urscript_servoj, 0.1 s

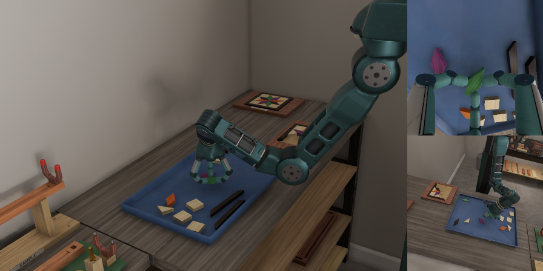R joints -20 27 97 -39 -106 -124, 518 90 41, -1 1 -100, -60 80 1, 30, tips 0 -24 136, 20 12 136, -20 12 136. Torso joints 664. Base. Camera -191 1090 791, 53 -73 -43, -82 -57 -5
servoj([-0.3481, 0.4655, 1.6845, -0.6840, -1.8453, -2.1580])
rq_move(203)
set_thumb([0.000, -0.024, 0.136])
set_index([0.020, 0.012, 0.136])
set_middle([-0.020, 0.012, 0.136])
set_torso([0.664])
set_base([0.000, 0.000, 0.0000])

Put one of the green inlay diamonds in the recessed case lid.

servoj([-0.2073, 0.4790, 1.6682, -0.6342, -1.7938, -2.2366])
rq_move(209)
set_thumb([0.000, -0.022, 0.135])
set_index([0.019, 0.011, 0.135])
set_middle([-0.019, 0.011, 0.135])
set_base([0.000, 0.000, 0.0003])
